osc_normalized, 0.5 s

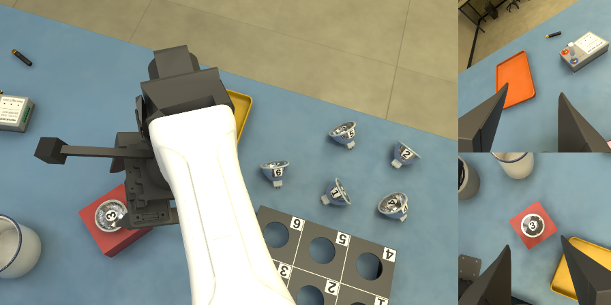R 234 -99 135, -14 37 -92, 92 40 2, 75. L 281 309 114, 85 -6 -52, -40 -71 -58, 75. Camera 117 -259 644, 38 5 -92, 19 -98 3

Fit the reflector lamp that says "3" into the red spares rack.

[-0.007, -0.065, 0.044, -0.083, 0.008, -0.003, -0.99, 0.000, 0.000, 0.000, 0.000, 0.000, 0.000, -1.00]
